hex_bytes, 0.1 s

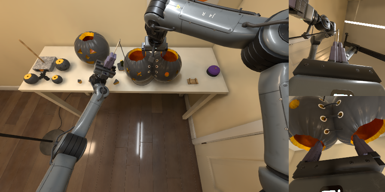R 50 435 489, 1 91 40, -100 0 2, 94. L -137 352 372, 59 -81 2, -81 -59 -7, 2. Base. Camera 632, 0 89 46, 100 0 0

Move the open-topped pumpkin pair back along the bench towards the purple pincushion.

7FE7FF840800800800004800800800800800800FF2800800800
